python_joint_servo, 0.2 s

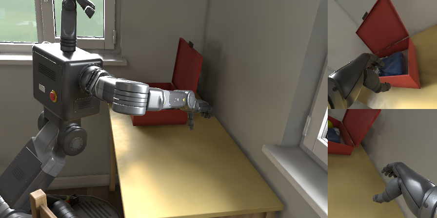R joints 59 119 -69 130 82 -17 16, 356 -444 203, 31 5 -95, 94 13 32, 76, tips 15 1 125, 21 92 125, 4 92 126, -13 93 122, -28 94 107. L joints 43 21 -72 141 -15 -110 65, 367 25 140, 43 -3 -90, -90 7 -43, 60, tips 15 -10 124, 21 -84 126, 4 -84 125, -13 -84 122, -28 -87 109. Torso joints 246. Base. Camera -629 -1174 818, 66 62 -43, 71 -70 8
right.servo_j([1.024, 2.079, -1.199, 2.264, 1.440, -0.288, 0.278])
right.gripper.move(0.076)
right.move_thumb(0.015, 0.001, 0.125)
right.move_index(0.021, 0.092, 0.125)
right.move_middle(0.004, 0.092, 0.126)
right.move_ring(-0.013, 0.093, 0.122)
right.move_little(-0.028, 0.094, 0.107)
left.servo_j([0.759, 0.369, -1.259, 2.464, -0.269, -1.912, 1.130])
left.gripper.move(0.060)
left.move_thumb(0.015, -0.010, 0.124)
left.move_index(0.021, -0.084, 0.126)
left.move_middle(0.004, -0.084, 0.125)
left.move_ring(-0.013, -0.084, 0.122)
left.move_little(-0.028, -0.087, 0.109)
torso.move(0.246)
base.move(0.000, 0.000, 0.000)

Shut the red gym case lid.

right.servo_j([1.022, 2.081, -1.201, 2.261, 1.454, -0.283, 0.263])
right.move_index(0.021, 0.093, 0.125)
left.servo_j([0.761, 0.363, -1.262, 2.462, -0.272, -1.917, 1.129])
left.gripper.move(0.059)
left.move_middle(0.004, -0.083, 0.125)
base.move(0.001, 0.001, 0.001)
